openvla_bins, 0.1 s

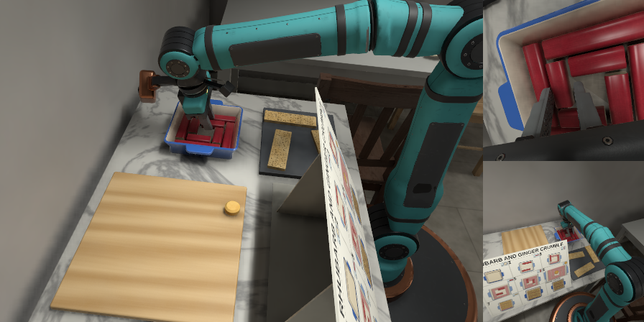R -85 -105 926, 18 52 83, -10 85 -51, 27. Base. Camera 606, 7 -72 -69

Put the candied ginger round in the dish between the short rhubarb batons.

129 123 121 128 125 127 62 128 128 128
